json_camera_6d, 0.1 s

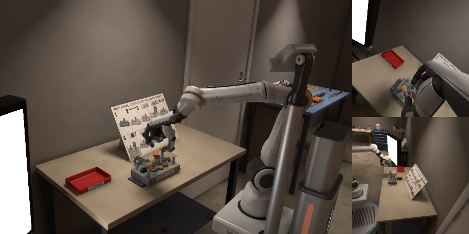R -75 142 1371, -7 93 35, -84 -24 48, 26, tips 23 34 155, 23 100 156, 9 62 105, -14 57 94, -30 56 85. Base. Camera 794, 6 -94 -34
{"arm": {"position": [-0.075, 0.142, 1.371], "rotation": [-0.534, 0.259, -0.805, -0.842, -0.244, 0.481], "gripper": 0.026, "thumb": [0.023, 0.034, 0.155], "index": [0.023, 0.100, 0.156], "middle": [0.009, 0.062, 0.105], "ring": [-0.014, 0.057, 0.094], "little": [-0.030, 0.056, 0.085]}, "base": [0.000, 0.000, 0.000]}

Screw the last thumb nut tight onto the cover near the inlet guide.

{"arm": {"position": [-0.062, 0.141, 1.358], "rotation": [-0.485, 0.265, -0.834, -0.872, -0.220, 0.437], "gripper": 0.026, "thumb": [0.023, 0.034, 0.155], "index": [0.023, 0.100, 0.156], "middle": [0.009, 0.062, 0.104], "ring": [-0.014, 0.057, 0.094], "little": [-0.030, 0.056, 0.084]}, "base": [0.000, 0.000, 0.000]}
